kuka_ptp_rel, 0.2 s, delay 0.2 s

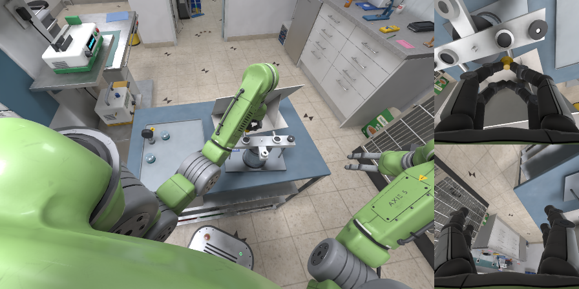R joints 20 -26 88 75 124 142 14, 493 -351 280, 41 -15 -90, 3 99 -15, 126, tips 18 -74 147, 18 74 147, -18 74 147, -18 -74 147. L joints -17 2 66 62 100 164 36, 551 82 234, 21 3 -98, -12 99 1, 7, tips 18 11 146, 18 -12 146, -18 -6 144, -18 6 144. Torso joints 777. Base. Head 23 57. Camera 97 27 760, 50 21 -84, 39 -92 0

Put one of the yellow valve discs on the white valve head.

R: PTP_REL {A1 -0.01, A2 -0.05, A3 0.03, A4 0.03, A5 -0.03, A6 0.02, A7 -0.01}
L: PTP_REL {A1 -4.17, A2 8.42, A3 -9.15, A4 -0.12, A5 0.98, A6 -1.92, A7 5.59}
L: GRIP(0.0)
